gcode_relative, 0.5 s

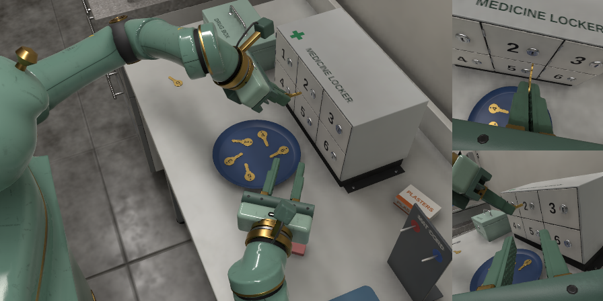R 541 10 147, 61 79 0, 79 -61 0, 30. L 598 153 161, 67 -2 -74, -3 -100 -1, 2. Camera 299 -413 800, 19 60 -78, 93 -37 -5

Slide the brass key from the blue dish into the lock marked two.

T2 G91 G1 X15.0 Y-1.9 Z-13.3 A-0.3 B0.8 C1.5 S0.5
